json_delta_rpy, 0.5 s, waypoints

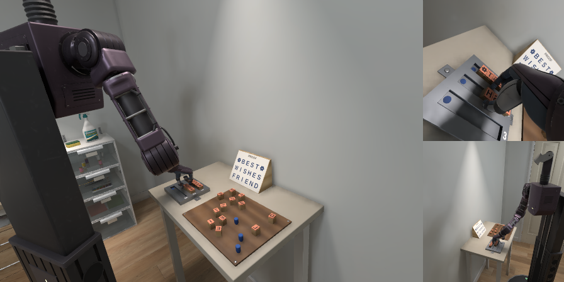R 349 -157 29, 1 0 -100, 87 -50 1, 17, tips 13 19 104, 13 60 106, 5 36 59, -8 34 52, -18 33 47. Base. Camera -355 -658 491, 85 42 -30, 41 -91 -11

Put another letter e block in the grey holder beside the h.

{"arm": {"position": {"x": -50.7, "y": -61.0, "z": 26.3}, "rotation": {"roll": 4.6, "pitch": -2.3, "yaw": 16.7}, "thumb": {"thumb_x": 0.1, "thumb_y": -0.3, "thumb_z": 0.0}, "index": {"index_x": 0.0, "index_y": -0.1, "index_z": 0.0}, "middle": {"middle_x": 0.0, "middle_y": 0.0, "middle_z": 3.0}, "ring": {"ring_x": 0.0, "ring_y": 0.0, "ring_z": 3.6}, "little": {"little_x": 0.7, "little_y": 0.1, "little_z": 1.9}}, "base": {"forward": 0.1, "left": -0.2, "turn_left": 0.0}}
